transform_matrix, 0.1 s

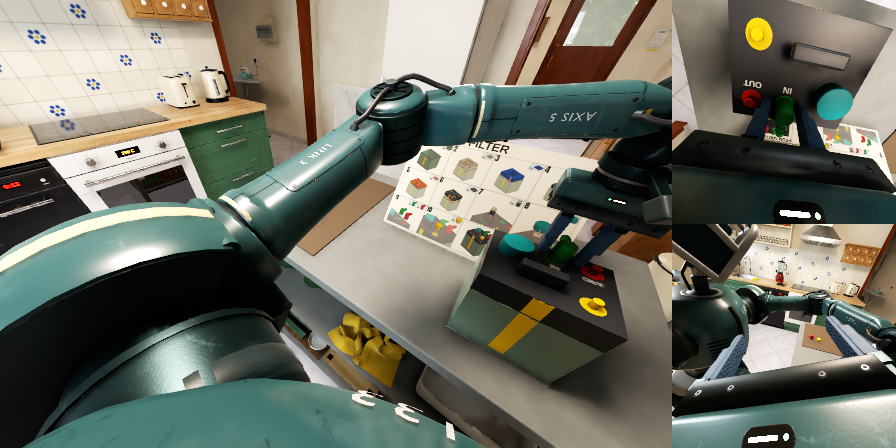R 332 -126 423, -36 93 -7, 86 36 36, 110. L 527 6 196, 0 0 -100, -14 99 0, 36. Base. Head 48 39. Camera 87 64 456, 52 58 -63, 74 -67 0
right matrix: -0.363 0.861 -0.357 0.332 -0.069 0.357 0.932 -0.126 0.929 0.363 -0.070 0.423; gripper: 0.110
left matrix: -0.991 -0.137 0.003 0.527 -0.137 0.991 -0.004 0.006 -0.002 -0.004 -1.000 0.196; gripper: 0.036
base: 0.000 0.000 0.000
head: 0.836 0.681

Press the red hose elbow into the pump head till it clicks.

left matrix: -0.991 -0.136 0.001 0.527 -0.136 0.991 -0.003 0.007 -0.001 -0.003 -1.000 0.212
